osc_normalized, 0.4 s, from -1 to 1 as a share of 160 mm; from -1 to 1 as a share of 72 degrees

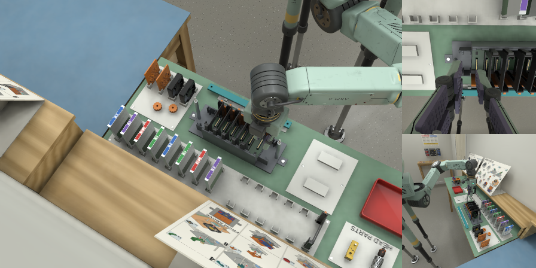R 628 -62 155, 0 0 -100, -14 -99 0, 18. Base. Camera 1029 35 1146, -33 -22 -92, -39 92 -9

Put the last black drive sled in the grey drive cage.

[0.352, 0.472, -0.036, 0.000, 0.000, 0.000, 0.70, 0.000, 0.000, 0.000]
